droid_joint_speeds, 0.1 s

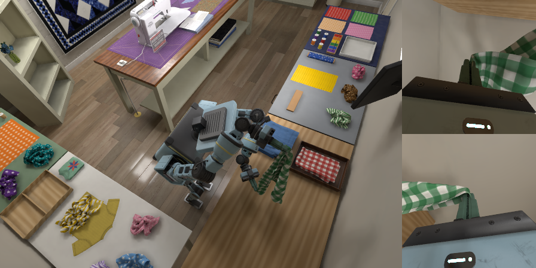R joints 162 6 -73 59 -135 85 -39, 616 -66 708, 98 -13 -12, 12 2 99, 2. L joints 134 17 -122 114 162 54 126, 559 -83 203, 73 -68 -6, 68 73 0, 2. Torso joints 373. Base. Camera 602 -644 1576, -33 46 -82, 87 49 -8

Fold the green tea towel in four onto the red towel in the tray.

[0.00, 0.00, 0.00, 0.00, 0.00, 0.00, 0.00, 0.97, 0.00, 0.00, 0.00, 0.00, 0.00, 0.00, 0.00, 1.00, 0.000, 0.000, 0.000, 0.00]
